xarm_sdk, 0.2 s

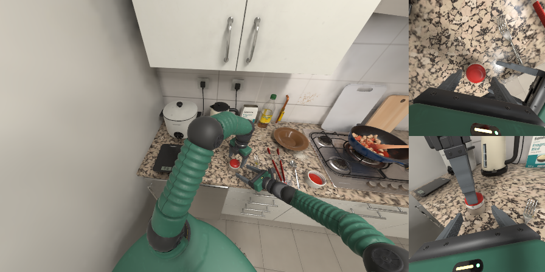R 527 191 49, 10 88 -47, 99 -12 0, 80. L 533 253 89, 0 0 -100, -12 -99 0, 80. Base. Head 46 46. Camera 90 59 761, 48 50 -72, 72 -69 0
right.set_servo_cartesian([527.3, 190.6, 49.4, 179.9, -62.0, 83.4])
right.set_gripper_position(618)
left.set_servo_cartesian([532.7, 252.7, 89.0, 179.9, -0.1, -6.7])
left.set_gripper_position(615)
base.move(0.0, 0.0, 0.0)
head.move(46.1, 46.2)

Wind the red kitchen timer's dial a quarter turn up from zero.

right.set_servo_cartesian([526.9, 189.9, 49.9, 179.9, -62.0, 83.4])
left.set_servo_cartesian([534.4, 252.7, 88.4, 179.9, -0.1, -6.7])
head.move(46.3, 46.2)
